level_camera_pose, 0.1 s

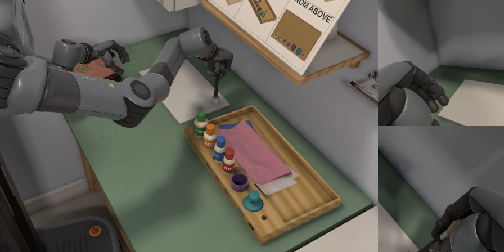R 85 861 1148, 4 100 4, 71 -5 71, 2, tips 17 37 123, 25 59 124, 6 53 124, -13 42 57. L -233 855 1201, 53 84 11, -21 26 -94, 30, tips 17 -23 124, 26 -70 125, 6 -71 124, -13 -40 67. Camera 991, -1 69 72, 100 1 0
R521715537504600504571495571002t500500500i500500500m500500500r500500500 L442714550553584511479526406030t500500500i500500500m500500500r500500500

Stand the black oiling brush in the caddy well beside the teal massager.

R520714534504600504571495571000t501509497i500495498m500497498r500499500 L442714550553584511479526406031t500501500m500499500
